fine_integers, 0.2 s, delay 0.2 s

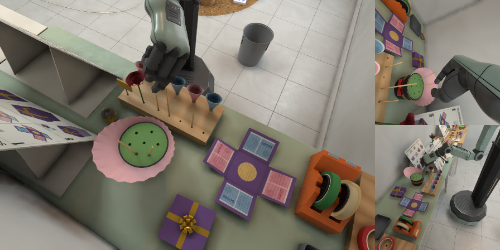R 647 68 993, 43 -41 -80, 84 51 19, 6, tips 19 38 148, 21 74 151, 8 53 89, -13 49 80. Camera 944 165 1369, -46 -2 -89, -11 99 4
64673,6807,99258,12983,21538,-1763,566,1939,3849,14818,2134,7399,15073,829,5252,8929,-1334,4851,7979

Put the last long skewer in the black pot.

59949,11110,97647,10958,21923,-2026,463,2002,3948,14818,2133,7302,14974,830,5261,8903,-1336,4851,7990
